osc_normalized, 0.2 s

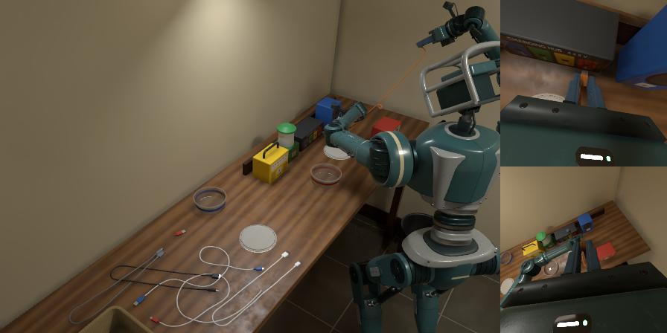R 467 -71 533, 68 38 -62, 48 -88 -1, 11. L 677 181 49, 47 46 -75, 68 -73 -1, 15. Base. Camera -979 845 1087, 80 -14 -58, -17 -98 0

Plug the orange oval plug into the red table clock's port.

[0.000, 0.002, -0.003, 0.000, 0.000, 0.000, 1.00, 0.002, 0.001, -0.007, 0.000, 0.000, 0.000, 0.99, 0.000, 0.000, 0.000]
